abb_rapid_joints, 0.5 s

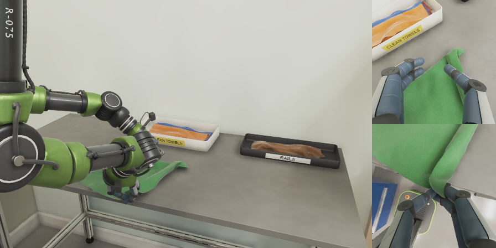R joints 13 -21 95 47 -84 36, 361 -167 29, 41 17 -90, 37 -93 0, 0, tips 0 -3 145, 12 5 147, -12 1 147. L joints -33 21 53 45 -47 44, 595 -160 82, 65 -26 -72, -56 -80 -22, 38, tips 0 28 146, 12 -27 147, -12 -27 146. Torso joints 834. Base. Camera -300 -603 566, 87 32 -37, 35 -94 0
T_ROB_R: MoveAbsJ [12.5,-20.8,94.5,46.6,-83.5,36.2], vmax, fine, tool0;
T_ROB_R: g_MoveTo 0.0;
T_ROB_R: Set_thumb [0.0,-3.3,145.3];
T_ROB_R: Set_index [11.5,5.2,147.1];
T_ROB_R: Set_middle [-11.5,0.8,146.9];
T_ROB_L: MoveAbsJ [-33.1,20.8,53.0,45.2,-47.3,44.2], vmax, fine, tool0;
T_ROB_L: g_MoveTo 38.3;
T_ROB_L: Set_thumb [0.0,28.4,145.7];
T_ROB_L: Set_index [11.5,-27.1,146.6];
T_ROB_L: Set_middle [-11.5,-27.0,146.5];
Set_torso [834.5];
Set_base [0.0,0.0,0.0];

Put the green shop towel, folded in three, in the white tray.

T_ROB_R: Set_thumb [0.0,12.0,137.4];
T_ROB_R: Set_index [11.5,-7.5,141.5];
T_ROB_R: Set_middle [-11.5,-11.8,140.6];
T_ROB_L: MoveAbsJ [-33.8,15.5,66.9,35.9,-57.8,50.9], vmax, fine, tool0;
T_ROB_L: g_MoveTo 39.2;
T_ROB_L: Set_thumb [0.0,28.9,145.6];
T_ROB_L: Set_index [11.5,-27.7,146.6];
T_ROB_L: Set_middle [-11.5,-27.7,146.4];
Set_base [-0.1,0.0,0.0];
